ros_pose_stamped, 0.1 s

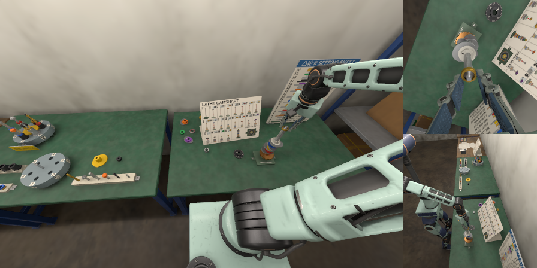R 410 -309 324, 16 -14 -98, 68 73 0, 28. Base. Camera -4 131 805, 62 -4 -78, -6 -100 0
pose: {position: {x: 0.4097, y: -0.3093, z: 0.3239}, orientation: {x: 0.363, y: 0.926, z: -0.039, w: 0.099}}
gripper: {position: 0.0280}
base: {forward: 0.0000, left: 0.0000, turn_left: 0.000}

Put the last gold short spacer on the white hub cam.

pose: {position: {x: 0.4097, y: -0.3093, z: 0.3029}, orientation: {x: 0.363, y: 0.926, z: -0.039, w: 0.099}}
gripper: {position: 0.0003}
base: {forward: 0.0001, left: 0.0000, turn_left: 0.000}
